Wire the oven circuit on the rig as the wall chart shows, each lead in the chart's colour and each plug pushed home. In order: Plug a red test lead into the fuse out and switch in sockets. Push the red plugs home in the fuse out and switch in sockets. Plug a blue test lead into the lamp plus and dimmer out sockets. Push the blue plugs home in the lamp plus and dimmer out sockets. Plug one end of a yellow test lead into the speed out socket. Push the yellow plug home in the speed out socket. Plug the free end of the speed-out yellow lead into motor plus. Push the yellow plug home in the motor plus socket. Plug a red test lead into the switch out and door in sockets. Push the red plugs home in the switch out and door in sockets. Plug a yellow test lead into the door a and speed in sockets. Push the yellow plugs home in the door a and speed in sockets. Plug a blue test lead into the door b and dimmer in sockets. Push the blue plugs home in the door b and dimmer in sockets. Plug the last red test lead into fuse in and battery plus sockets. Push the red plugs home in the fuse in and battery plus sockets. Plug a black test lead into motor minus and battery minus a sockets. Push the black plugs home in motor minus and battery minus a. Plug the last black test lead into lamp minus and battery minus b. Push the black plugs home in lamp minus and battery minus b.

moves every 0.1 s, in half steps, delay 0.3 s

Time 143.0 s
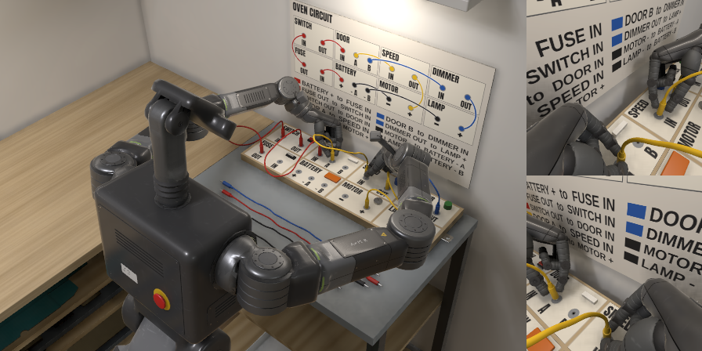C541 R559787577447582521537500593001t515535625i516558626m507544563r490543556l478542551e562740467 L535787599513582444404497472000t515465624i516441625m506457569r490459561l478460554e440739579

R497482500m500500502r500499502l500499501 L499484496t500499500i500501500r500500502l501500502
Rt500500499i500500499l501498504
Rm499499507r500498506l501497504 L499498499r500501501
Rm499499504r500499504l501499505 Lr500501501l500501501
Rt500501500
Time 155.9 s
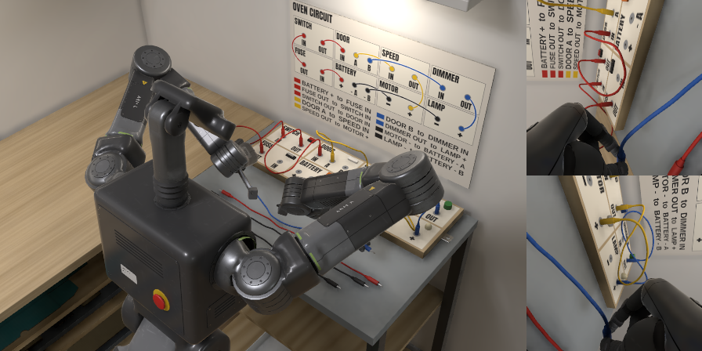C541 R546779504547578458565502576000t515535625i516557626m507544566r490541559l479540554e560699463 L467779576454577544427496432000t515464625i516443626m507456567r490459559l479460554e417704584

R538464527522492531500 L558460499467510478500
R538466527521492532500t501507498 L558462499467510478500t501492497i502508497m500500501r500500501l500500501
R540466529521492532500t501506498 L558462499467512478500i501508498
R540466529521492532500 L558464499468512480500
R538468530521492532500e504518459 L559466503468510480500t501491497i501509497m500500499r500500499l500500499
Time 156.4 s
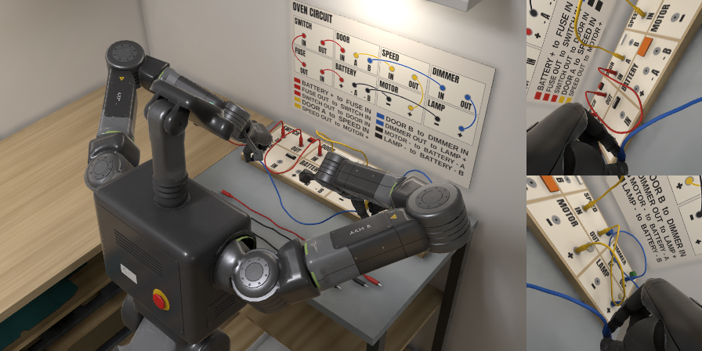C541 R553769512524594475558507581000t515535625i516557626m507543567r490541560l479540555e567698438 L481768574473594522420490441000t515464625i516443626m507456567r490459559l479460554e405701584

R539472532521492532500e503518470 L563468505467510478500t500494499i501508498
R543480539522492531500e505524485 L573478512467510478500l501500500
R546490548521494532500e508532500 L581488521467510478500t501492498
R548498553521494532500t500507498i501493498e509532516 L591500529467512478500t501491497i501509497
R549504558522494531500t500508498i501492498r499500499l500500499 L596504535467512478500t502490497i502509497l500499499
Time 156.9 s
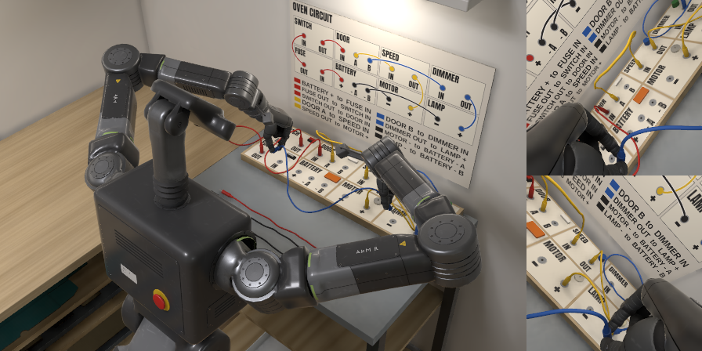C541 R563762521496600493550508586000t515536624i516557626m507543567r490541560l479540555e569703425 L498760574491599496413490452000t514464625i516443626m507456567r490459560l478460554e404704584

R551506559522492531500i501491497m500501499 L599508538468510480500t502489497i502510496m500500499r500499499
R549508561521492529500t501509497i501490497m500501498r500501498l500501498 L597510536468510480500i502512496m500499498r500499498l500499498
R548518559520494528500t502510497m500500497r500501498 L590524537470510481500r500499498
R543532553517494525500m500500497r500501498l500501498 L579540537474508483500m500499498r500499498e587564483
R539550546513496520500m500501498r500501498 L561560534479506486500m500500498l500500499
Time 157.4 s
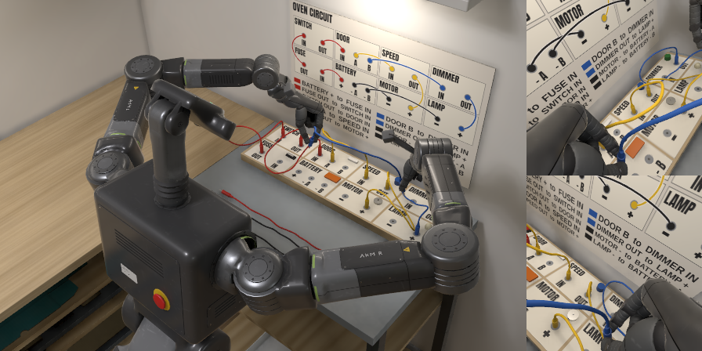C541 R575761535468594510543505590000t514536624i516557626m507544567r490541559l478540554e571712430 L522759580506594467407494464000t514464625i516443626m507456566r490458559l478459553e417714586

R533564540511496515500 L545574532485504489500
R523566528507498507500e489550550 L529578523492502494500
R513564518504500504500e490540539 L516572515496502496500
R505544509 L505550506
R499528501t501508498i502490497m500500499 L499532501499500499500
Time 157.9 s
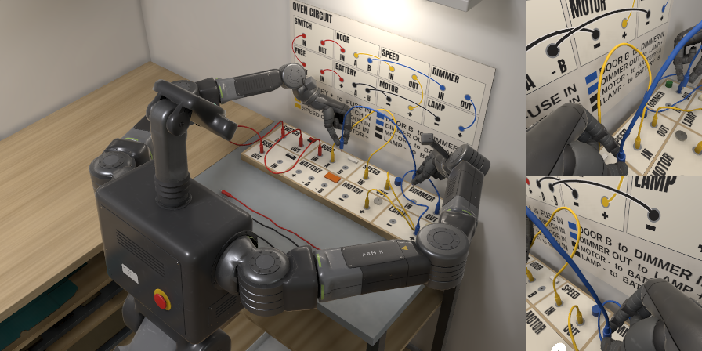C541 R585771549449583520538501593000t515536624i516557626m507545564r490543557l478542552e571728445 L542770589515583447404499471000t514464625i516444626m507455563r490457557l478459551e437731581

R497512500t501507498i502491497 L499512499t502490497i502511497r500500499
Rt501505499i501493498m500499501r500500501l501500501 Lt501493498i501508498m500500501r499500500
Rm500499503r500499502l501499502 Lm500501502r500501502l501500502
Rm500499504r500499503 Lm500501503r500501503l501501502
Rl500499502 L496498498t501492498m500501503l501501502
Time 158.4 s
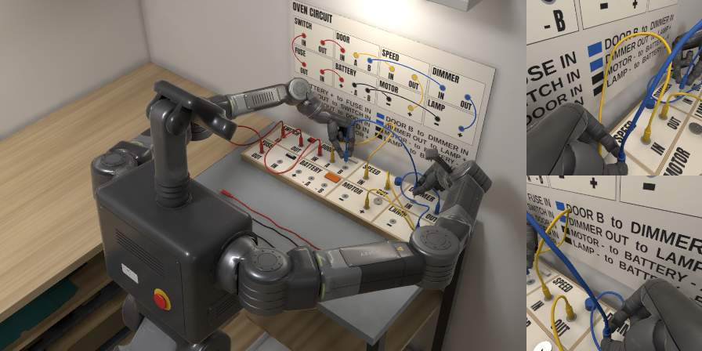C541 R588782552447582522537500593000t515536624i516556626m507545563r490543556l478542552e569734450 L544782591516582445404500472000t514464625i516443627m507455563r490457556l478459551e443739578

hold
hold
hold
hold
R496496498 L496498498
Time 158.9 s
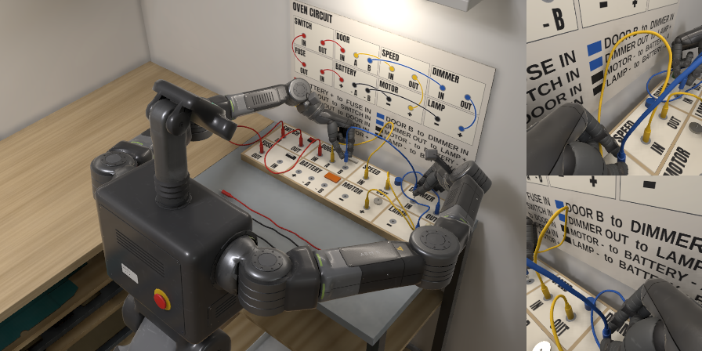C541 R588783552447582521537500593000t515535625i516556626m507544567r490542559l478540554e569734450 L544782591516582445404500472000t514464625i516443627m507456566r490458559l479460554e443739578

Lm500500502r500500501l500500501
hold
hold
hold
R497502500499500501500 L496500498
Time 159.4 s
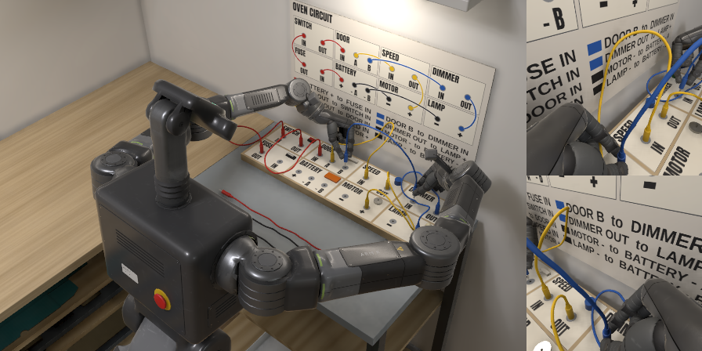C541 R587782552447582522538500593000t515535625i516556626m507544567r490542560l478540554e569734450 L544782591516582445404500472000t514464625i516443627m507457567r490458560l479460554e443739578

R497506503496500501500 L496504498
R497508503494500500500 L497508500499500499500
R499508501 L497508500
R497508500497500500500 L497506500
R497506500 L497506500
R497504500 L496506498
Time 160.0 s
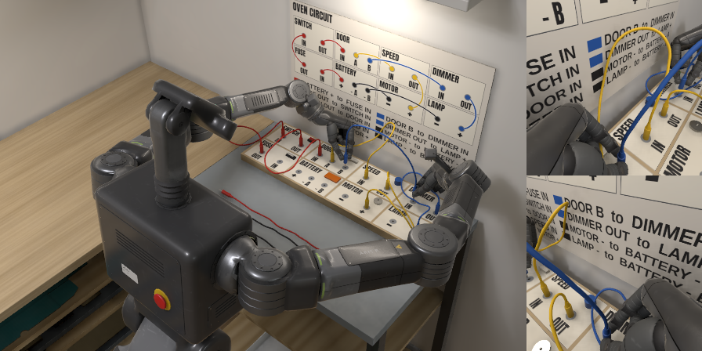C541 R587784552447582519538503593000t515535625i516556626m507544567r490542560l478540554e569735452 L544784591516581444404500472000t515464625i516443627m507456568r490458560l478460555e443739578

R497502500 L496504498
hold
hold
hold
L497494497
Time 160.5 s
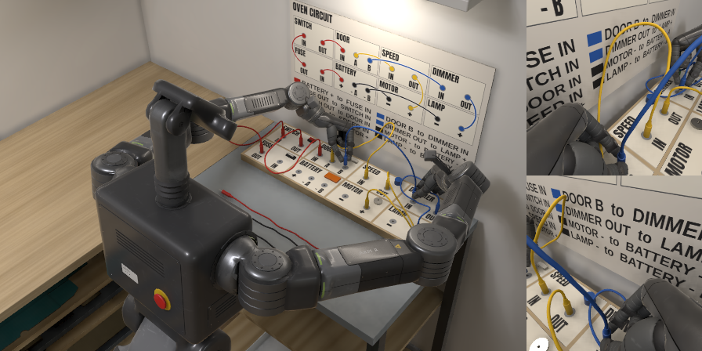C541 R587786552446582518537504593000t515535625i516556626m507544567r490542560l478540554e568735453 L544785591516581444404500472000t514464625i516443627m507456568r490458560l478460555e443741578

L497488497
L497482500
L497482500
hold
hold
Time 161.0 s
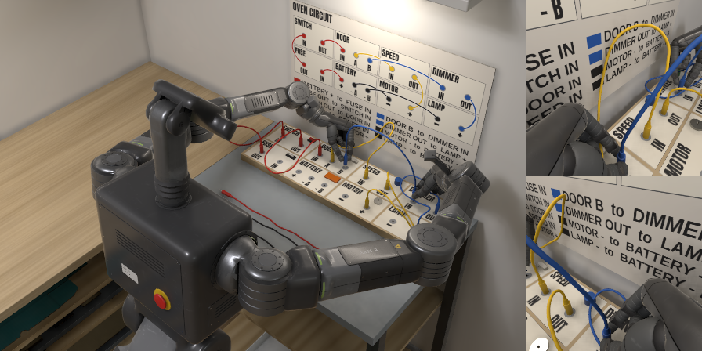C541 R587786552446582518537504593000t515535625i516556626m507544567r490542560l478540554e568735453 L544784591516581444404500472000t514464625i516443627m507456568r490458560l478460555e443740578

hold
L499500499
L500504497501500499500
L500508497
L499508499
L497506500
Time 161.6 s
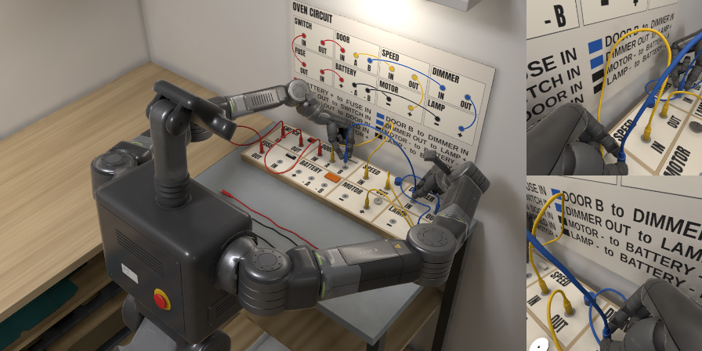C541 R587786552446582518538504593000t515535625i516556626m507544567r490542560l478540554e568735453 L544783591517581444404501472000t514464625i516443627m507456568r490458560l478460555e443739578

L497504500t501491498i502509497m500500499
hold
hold
L497498497
hold
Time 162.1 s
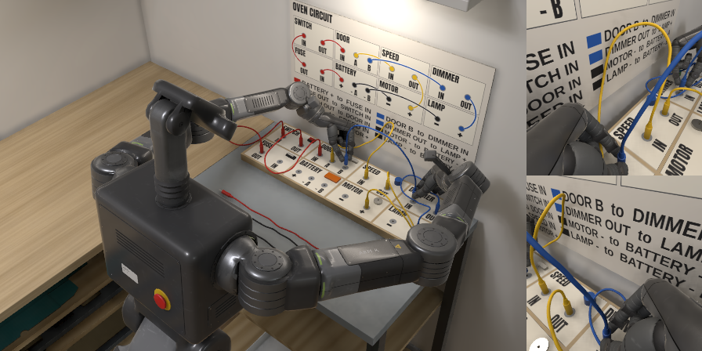C541 R587786552446582519538504593000t515535625i516556626m507544567r490542560l478540554e568735453 L544785591517582445404501472000t515464625i516444627m507456568r490458560l478460555e443741577

hold
hold
hold
R499502499t501508498i501492498m500500501 L497500500i501510497r500500499
R499506499 L497504500t501490497m500500499l500500499
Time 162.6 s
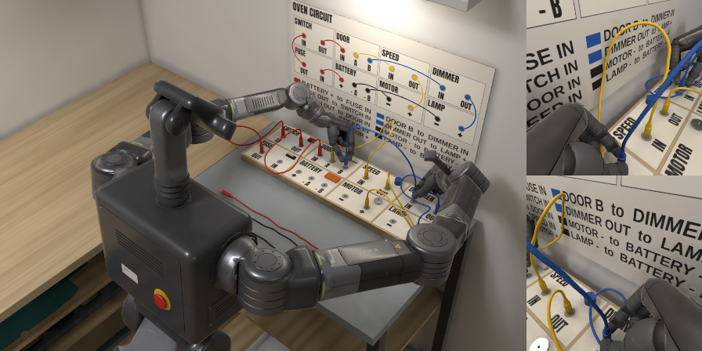C541 R587786552446582519538504593000t515535625i516556626m507544567r490542560l478540554e568735453 L544785591517582445404501472000t515464625i517443627m507456568r490458560l478460555e443741577

R496506498i502491497m500500499l501500499
R496504498t501510497i502489496r500500499 Lm500500499r500500499
Rt501512497i502488496m500500497r500500498l500501498 Lt501489496i502512496m500500498l501499499
R499504499t501513496i502487496r500501498l500501498 L499502499t501488496i502513496r500499498
Rt501514496i502486495m500501498r500501498 Lt501486496i502515495m500500497l500499498
